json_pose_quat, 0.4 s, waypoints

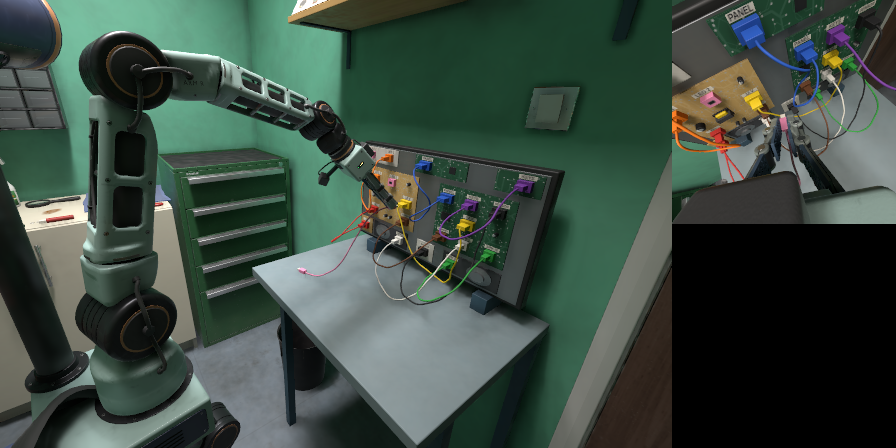R 627 -53 248, 65 -27 -71, -39 -92 -1, 12. Base. Camera -14 -516 488, 65 67 -37, 72 -69 2
{"arm": {"position": [0.627, -0.053, 0.248], "rotation": [0.073, 0.906, -0.187, 0.374], "gripper": 0.012}, "base": [0.000, 0.000, 0.000]}

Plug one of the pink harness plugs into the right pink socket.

{"arm": {"position": [0.677, 0.017, 0.277], "rotation": [0.025, 0.919, -0.074, 0.386], "gripper": 0.000}}
